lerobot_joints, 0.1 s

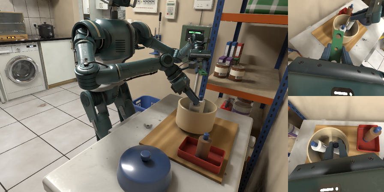R joints 69 39 -70 101 -135 64 43, 605 -121 1017, 68 23 -70, 33 -94 0, 17. L joints 55 38 -38 106 -108 77 -6, 537 108 1082, 41 -58 -70, -82 -58 0, 31. Torso joints 431. Base. Camera 788 -804 1325, -50 76 -41, 82 57 6
{"right_j1.pos": 68.5, "right_j2.pos": 39.1, "right_j3.pos": -69.6, "right_j4.pos": 100.8, "right_j5.pos": -135.2, "right_j6.pos": 63.7, "right_j7.pos": 43.1, "right_grip.pos": 15, "left_j1.pos": 54.9, "left_j2.pos": 38.0, "left_j3.pos": -38.0, "left_j4.pos": 105.6, "left_j5.pos": -107.7, "left_j6.pos": 76.7, "left_j7.pos": -5.7, "left_grip.pos": 29, "t1.pos": 430.6, "forward.pos": 0.0, "left.pos": 0.0, "turn_left.pos": 0.0}

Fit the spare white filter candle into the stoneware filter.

{"right_j1.pos": 67.5, "right_j2.pos": 39.1, "right_j3.pos": -69.9, "right_j4.pos": 100.5, "right_j5.pos": -136.2, "right_j6.pos": 62.7, "right_j7.pos": 43.3, "right_grip.pos": 0, "left_j1.pos": 54.9, "left_j2.pos": 38.0, "left_j3.pos": -38.0, "left_j4.pos": 105.6, "left_j5.pos": -107.7, "left_j6.pos": 76.7, "left_j7.pos": -5.6, "left_grip.pos": 0, "t1.pos": 430.6, "forward.pos": 0.0, "left.pos": 0.1, "turn_left.pos": 0.0}
